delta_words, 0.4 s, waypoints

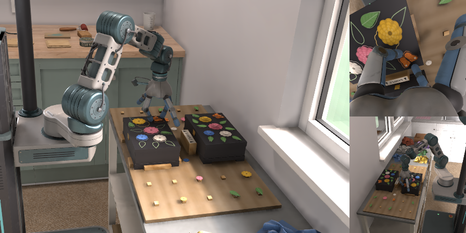R -19 722 1575, 0 100 0, 76 0 65, 39, tips 0 -30 157, 124 0 138, 0 27 157, -124 0 138. Base. Camera 837, 3 42 91, 100 -7 0

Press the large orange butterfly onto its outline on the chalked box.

R right 1 up 3 away 1 open 4t500498500i498500502m500502500r502500502 B500500500
